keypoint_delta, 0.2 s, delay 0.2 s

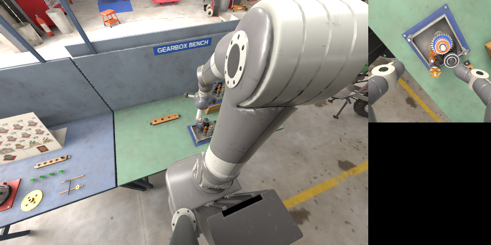R 101 606 448, 0 100 1, 29 -1 96, 70, tips 0 -48 175, 30 125 157, 0 46 177, -30 125 157. Base. Head -19 58. Camera 893, 0 84 54, 100 0 0

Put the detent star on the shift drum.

R498498502501499501498500493t500499500m500500500r500499500 B500500500 E500500
